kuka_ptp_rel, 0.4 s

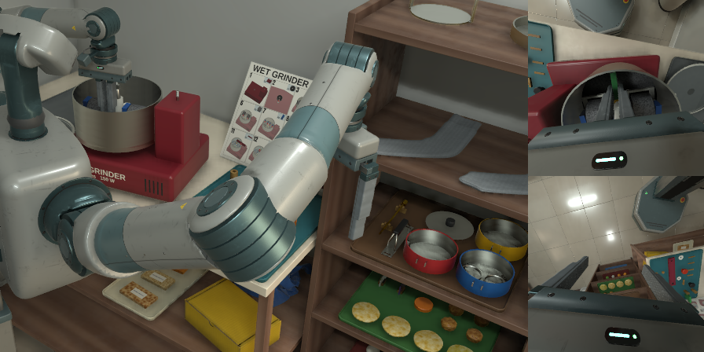R joints -2 121 29 108 -51 102 -149, 400 -451 386, 0 0 -100, 0 100 0, 128. L joints 122 77 -100 135 -70 100 -81, 378 383 192, 0 1 -100, -64 77 0, 11. Torso joints 625. Base. Camera -260 -1080 1012, 54 66 -53, 80 -60 7

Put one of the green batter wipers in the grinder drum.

R: PTP_REL {A1 -0.07, A2 -0.02, A3 -0.02, A4 0.06, A5 -0.05, A6 -0.09, A7 0.02}
L: PTP_REL {A1 -0.02, A2 0.43, A3 -3.11, A4 3.26, A5 -4.57, A6 -2.48, A7 1.85}
L: GRIP(0.3)
